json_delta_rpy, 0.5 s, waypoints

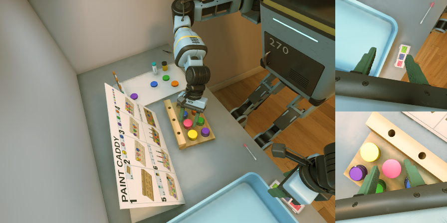R 541 -20 56, 33 26 -91, 62 -78 0, 51. L 457 338 169, 2 -14 -99, -98 -20 1, 60. Base. Camera 748 329 683, -20 -56 -80, -90 43 -8

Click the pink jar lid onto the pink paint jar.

{"right": {"position": {"x": 1.4, "y": -0.2, "z": -4.7}, "rotation": {"roll": -0.3, "pitch": 0.4, "yaw": 0.0}}, "left": {"position": {"x": -0.1, "y": -0.1, "z": 0.1}, "rotation": {"roll": 0.0, "pitch": 0.1, "yaw": 0.0}}, "base": {"forward": -0.2, "left": 0.1, "turn_left": 0.0}}
